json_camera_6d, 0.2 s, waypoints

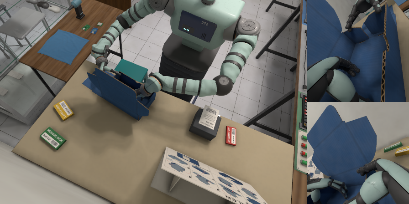R -207 -117 983, 81 58 -1, -51 70 -51, 79, tips 14 -6 104, 18 84 106, 5 87 105. L -102 -10 1006, -10 44 89, 97 -14 18, 66, tips 12 1 104, 18 -78 105, 3 -78 104. Base. Camera 905, 9 -46 -88
{"right": {"position": [-0.207, -0.117, 0.983], "rotation": [0.287, -0.417, -0.863, -0.509, 0.696, -0.506], "gripper": 0.079, "thumb": [0.014, -0.006, 0.104], "index": [0.018, 0.084, 0.106], "middle": [0.005, 0.087, 0.105]}, "left": {"position": [-0.102, -0.010, 1.006], "rotation": [-0.210, -0.886, 0.413, 0.972, -0.144, 0.184], "gripper": 0.066, "thumb": [0.012, 0.001, 0.104], "index": [0.018, -0.078, 0.105], "middle": [0.003, -0.078, 0.104]}, "base": [0.000, 0.000, 0.000]}

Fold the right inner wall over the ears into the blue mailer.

{"right": {"position": [-0.202, -0.112, 0.982], "rotation": [0.289, -0.415, -0.863, -0.508, 0.698, -0.505], "gripper": 0.080, "thumb": [0.013, -0.007, 0.104], "index": [0.018, 0.086, 0.105], "middle": [0.003, 0.086, 0.106]}, "left": {"position": [-0.101, -0.005, 1.016], "rotation": [-0.206, -0.889, 0.409, 0.974, -0.145, 0.177], "gripper": 0.066, "thumb": [0.013, 0.000, 0.105], "index": [0.018, -0.078, 0.105], "middle": [0.004, -0.079, 0.106]}, "base": [0.000, 0.000, 0.000]}
